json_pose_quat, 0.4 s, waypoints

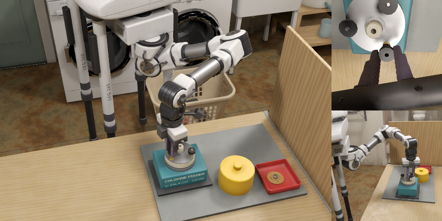R 640 -170 164, 0 0 -100, 100 -5 0, 23. Base. Camera 1411 -679 1110, -64 41 -65, 54 84 0
{"arm": {"position": [0.640, -0.170, 0.164], "rotation": [0.000, -0.726, -0.688, 0.003], "gripper": 0.023}, "base": [0.000, 0.000, 0.000]}

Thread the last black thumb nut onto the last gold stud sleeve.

{"arm": {"position": [0.640, -0.170, 0.155], "gripper": 0.010}}
